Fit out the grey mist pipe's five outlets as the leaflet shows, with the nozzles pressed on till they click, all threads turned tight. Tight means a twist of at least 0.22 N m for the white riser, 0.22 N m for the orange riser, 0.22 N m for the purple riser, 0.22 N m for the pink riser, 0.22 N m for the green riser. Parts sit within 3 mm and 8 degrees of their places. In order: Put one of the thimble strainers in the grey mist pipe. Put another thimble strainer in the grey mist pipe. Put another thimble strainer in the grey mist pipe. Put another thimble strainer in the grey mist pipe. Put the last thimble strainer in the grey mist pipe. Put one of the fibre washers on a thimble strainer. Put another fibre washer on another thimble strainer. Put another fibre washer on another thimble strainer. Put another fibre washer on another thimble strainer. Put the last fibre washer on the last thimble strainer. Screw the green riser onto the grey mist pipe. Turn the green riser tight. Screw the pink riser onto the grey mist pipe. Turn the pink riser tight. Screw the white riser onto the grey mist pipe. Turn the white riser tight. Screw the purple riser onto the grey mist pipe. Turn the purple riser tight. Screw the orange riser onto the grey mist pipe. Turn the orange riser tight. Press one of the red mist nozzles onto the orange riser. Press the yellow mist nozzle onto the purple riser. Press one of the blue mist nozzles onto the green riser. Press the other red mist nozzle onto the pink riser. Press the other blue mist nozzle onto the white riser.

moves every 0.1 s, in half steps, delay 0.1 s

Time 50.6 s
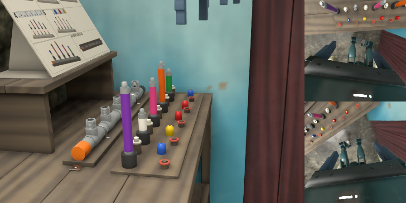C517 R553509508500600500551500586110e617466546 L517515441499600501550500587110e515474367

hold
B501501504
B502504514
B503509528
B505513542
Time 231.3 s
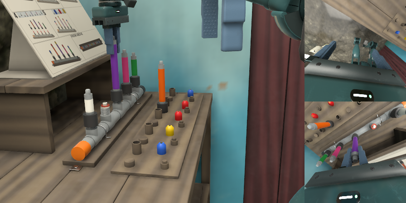C517 R467540496501600500441501419019e538490519 L515515351499600500497500600110e556479292

R500504500500606500500
R500504500500606500500
R500504500500606500500
R500504500500606500500
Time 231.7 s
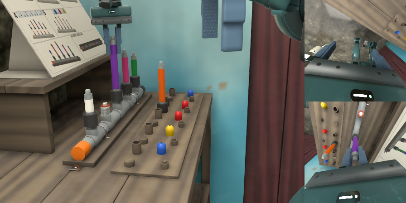C517 R467540496501600500401501486019e538489518 L515515351499600500497500600110e556479292

R500504500500606500500
R500504500500606500500
R500504500500598500500e503488497
R500504500500562500500
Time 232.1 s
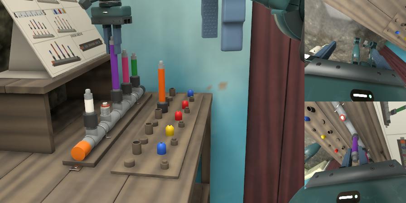C517 R467541496501600500415500553019e538488518 L515515351499600500497500600110e556479292

hold
R500504500500504500500
hold
hold
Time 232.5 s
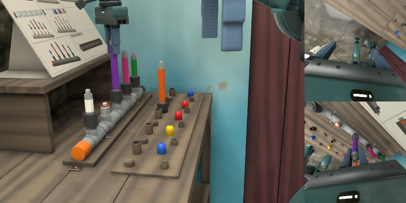C517 R467541496501600500441500581019e538486518 L515515351499600500497500600110e556479292

R500504500500478500510
R500504500500450500500
R498502500500422500500
R498500500500402500500
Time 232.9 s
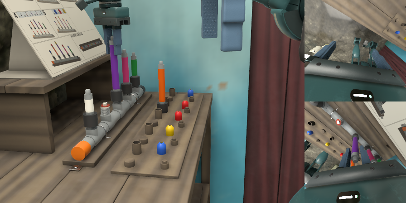C517 R467541496501600500428500569029e538487518 L515515351499600500497500600110e556479292

R500500500500394500500
R500498500500394500500
R500500500500392500500
R500500500500392500500e500504502
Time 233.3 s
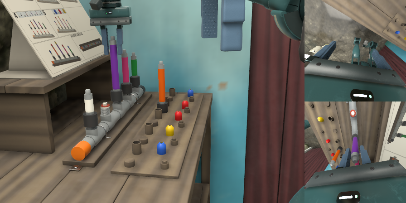C517 R467541496501600500400501499029e538489518 L515515351499600500497500600110e556479292

R500500500500392500500
R500500500500390500500
R498500500500392500500
R498500499500392500500e502500500
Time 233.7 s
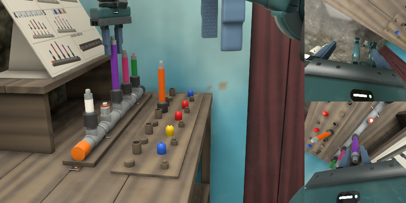C517 R467541496501600500433501426029e538490519 L515515351499600500497500600110e556479292

R500500498500392500500
R501500498500392500500
R502500500500390500500
R500500500500392500500
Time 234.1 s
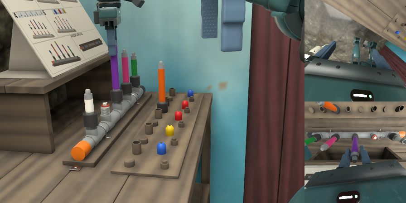C517 R466541496501600501509500400029e537491519 L515515351499600500497500600110e556479292

R500500500500392500500
R500500500500392500500
R500500500500390500500e500500500
R502502500500392500500
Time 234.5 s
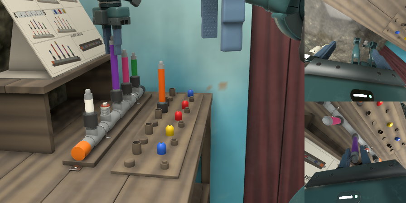C517 R467541496501600501572500431029e537493519 L515515351499600500497500600110e556479292

R500500500500392500500
R500500502500390500500
R500500502500392500500
R500500500500392500500
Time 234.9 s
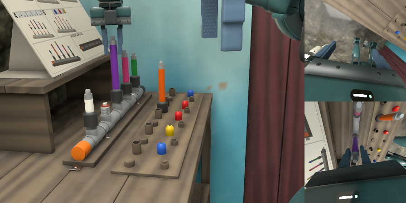C517 R467541496500600500599500517029e537494520 L515515351499600500497500600110e556479292

R500500500502392500500e500500500
R500500500502392500500
R500500500500390500500
R500500500500394498500
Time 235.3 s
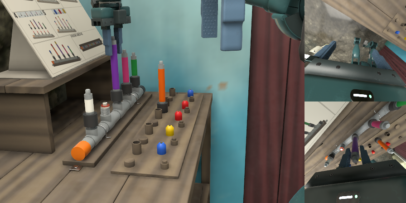C517 R467541496500600501555499584029e537494520 L515515351499600500497500600110e556479292

R500500502500416500500
R500500500500444500471
R500500500500486500500e502494500
R500500500500530500500
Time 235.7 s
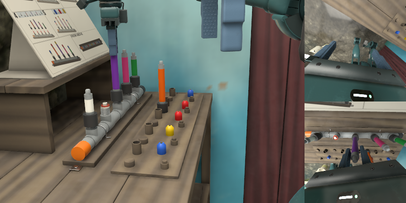C517 R467541496500600500495500600025e537496520 L515515351499600500497500600110e556479292

R500500500500568500500
R500500500500594500500
R500500500500604500500
R500500500500606500500
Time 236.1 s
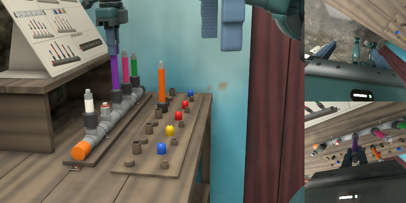C517 R467541496500600500538500592019e537495520 L515515351499600500497500600110e556479292

R500500500500606500500e500492498
R500500500500606500500
R500500500500606500500
R500500500500604500500
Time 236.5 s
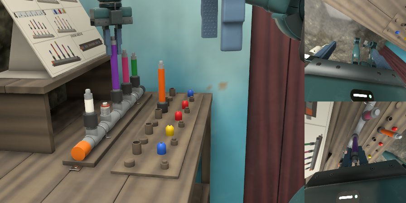C517 R467541496500600501593499537019e537494520 L515515351499600500497500600110e556479292

R500500500500604500500
R500500500500606500500e501490498
R500500500500606500500
R500500500500604500500
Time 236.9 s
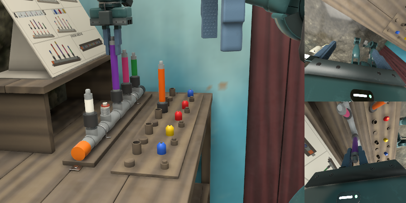C517 R467541496501600501591500459019e537493519 L515515351499600500497500600110e556479292

R500500500500606500500
R500500500500606500500
R500500500500606500500
R500500500500606500500e501490498
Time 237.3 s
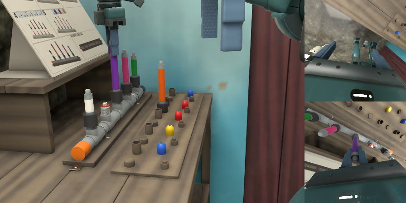C517 R467541496501600500534500406019e537492519 L515515351499600500497500600110e556479292

R500500500500606500500
R500500500500604500500
R500500500500606500500
R500500500500606500500
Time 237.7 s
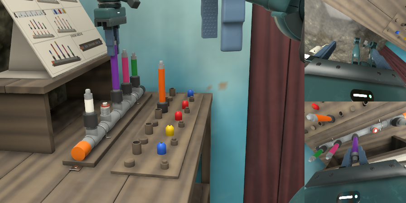C517 R466541496501600500465501406019e538491519 L515515351499600500497500600110e556479292

R500500500500606500500
R500500500500606500500e502492500
R500500500500604500500
R500500500500604500500
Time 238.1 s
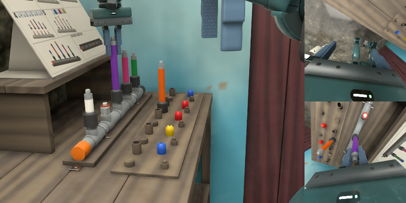C517 R467541497501600500408501460019e538490519 L515515351499600500497500600110e556479292

R500500500500606500500
R500500500500606500500e503488497
R500500500500606500500
R500500500500598500500
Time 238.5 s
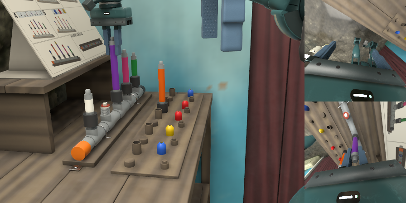C517 R467541497501600500407501538019e538488518 L515515351499600500497500600110e556479292

R500500500500560500500
R500500500500522500500
hold
hold
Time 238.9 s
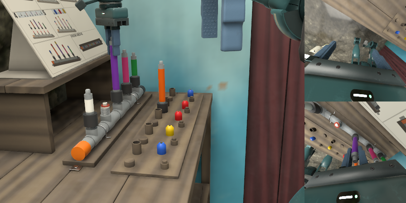C517 R467541496500600500443500582019e538487518 L515515351499600500497500600110e556479292

R500500500500478500510
R500500500500450500500
R500500500500424500500
R500500500500404500500
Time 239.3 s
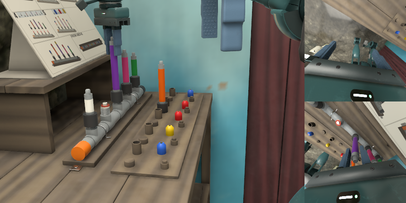C517 R467541496500600500429500571029e538487518 L515515351499600500497500600110e556479292

R498500500500392500500
R498500500500390500500e500502500
R500500500500392500500
R500500500500392502500
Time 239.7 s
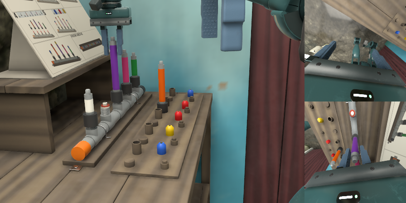C517 R467541497501600500400501501029e538489519 L515515351499600500497500600110e556479292

R500502500500390500500
R500500498502390500500
R500500498500392500500
R500500498500390500500
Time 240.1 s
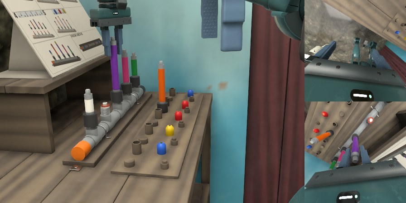C517 R466541496501600500432501427029e538491519 L515515351499600500497500600110e556479292

R500500500500390500500e500500500
R500500500500390500500
R500500500500392500500
R500500500500392500500
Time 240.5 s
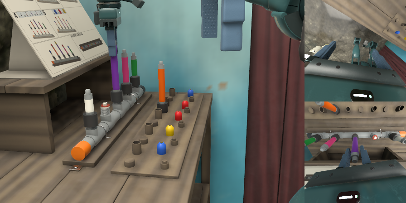C517 R466541496501600500508500400029e537491519 L515515351499600500497500600110e556479292

R500500500500392500500
R502500500500392500500
R502500500500390500500e502500501
R500500500500390500500
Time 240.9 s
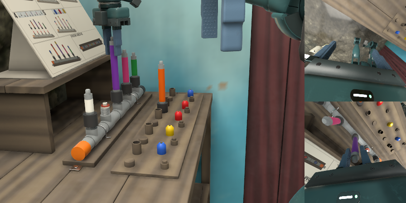C517 R467541496501600501579500438029e537493519 L515515351499600500497500600110e556479292

R500500500500392500500
R500500500500392500500
R502500501500392500500
R500500502500390500500
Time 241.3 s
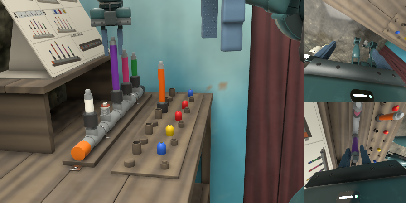C517 R467541496500600501599500516029e537494520 L515515351499600500497500600110e556479292

R500500500500392500500e500498500
R500500500500392500500
R500500500502390500500
R500500502502394500500
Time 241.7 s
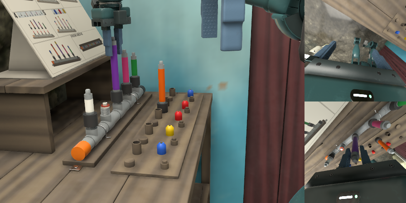C517 R467541496500600500555500584029e538494520 L515515351499600500497500600110e556479292

R500500500500416500500
R500500500500442500471
R500500500500486500500
R500500500500530500500
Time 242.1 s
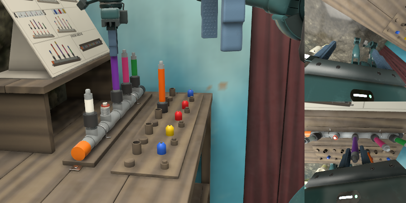C517 R467541496500600501498499600028e537495520 L515515351499600500497500600110e556479292

R500500500500568500500
R500500500500594500500e500490498
R500500500500604500500
R500500500500606500500
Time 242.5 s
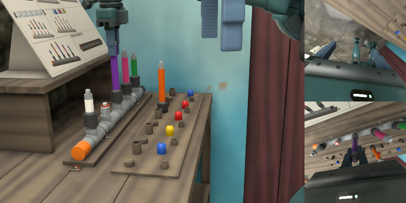C517 R467541496500600501538499593019e537495520 L515515351499600500497500600110e556479292

R500500500500606500500
R500500500500606500500
R500500500498606500500
R500500500498606500500e500492498
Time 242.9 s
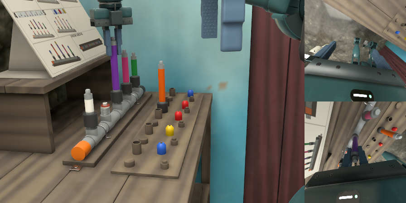C517 R467541496501600501593499537019e537494520 L515515351499600500497500600110e556479292

R500500500500606500500
R500500500498604500500
R500500500498604500500
R500500500500606500500
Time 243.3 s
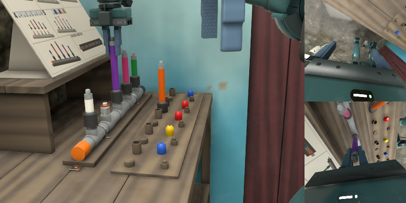C517 R467542496501600501591499460019e537493519 L515515351499600500497500600110e556479292

R500500500500606502500e502492500
R500500500500606502500
R500500500500606502500
R500500500500604502500
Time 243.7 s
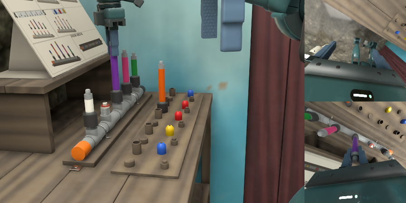C517 R466542496501600500534500406019e537492519 L515515351499600500497500600110e556479292

R500500500500606502500
R500500500500604502500e502488500
R500500500500604502500
R500500500500606502500
